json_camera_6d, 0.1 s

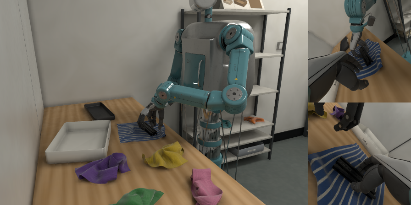R -35 137 1334, 0 96 27, -90 12 -41, 37, tips 16 22 124, 21 74 125, 4 76 125. L 13 111 1169, 2 96 29, 53 23 -81, 35, tips 15 -22 124, 21 -72 125, 4 -72 125. Base. Camera 532, -2 -96 -29
{"right": {"position": [-0.035, 0.137, 1.334], "rotation": [0.429, 0.246, -0.869, -0.903, 0.121, -0.412], "gripper": 0.037, "thumb": [0.016, 0.022, 0.124], "index": [0.021, 0.074, 0.125], "middle": [0.004, 0.076, 0.125]}, "left": {"position": [0.013, 0.111, 1.169], "rotation": [0.847, -0.168, 0.505, 0.531, 0.233, -0.815], "gripper": 0.035, "thumb": [0.015, -0.022, 0.124], "index": [0.021, -0.072, 0.125], "middle": [0.004, -0.072, 0.125]}, "base": [0.000, 0.000, 0.000]}

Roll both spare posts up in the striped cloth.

{"right": {"position": [-0.034, 0.136, 1.334], "rotation": [0.429, 0.246, -0.869, -0.903, 0.121, -0.412], "gripper": 0.021, "thumb": [0.017, 0.034, 0.121], "index": [0.020, 0.065, 0.123], "middle": [0.004, 0.072, 0.124]}, "left": {"position": [0.013, 0.111, 1.170], "rotation": [0.847, -0.168, 0.505, 0.531, 0.233, -0.815], "gripper": 0.035, "thumb": [0.015, -0.022, 0.124], "index": [0.021, -0.072, 0.125], "middle": [0.004, -0.072, 0.125]}, "base": [0.000, 0.000, 0.000]}
